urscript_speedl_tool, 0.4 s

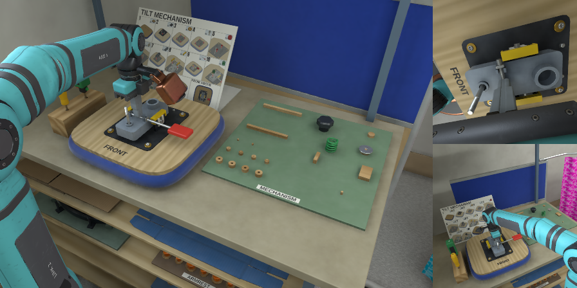R -243 618 926, 0 100 0, 50 0 87, 0. Base. Camera 739, -1 63 78, 100 1 0

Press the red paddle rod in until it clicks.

speedl(in_tool([0.000, 0.000, -0.001, 0.01, 0.00, 0.00]), a=5)
rq_move(220)
set_base([0.000, 0.000, 0.000])
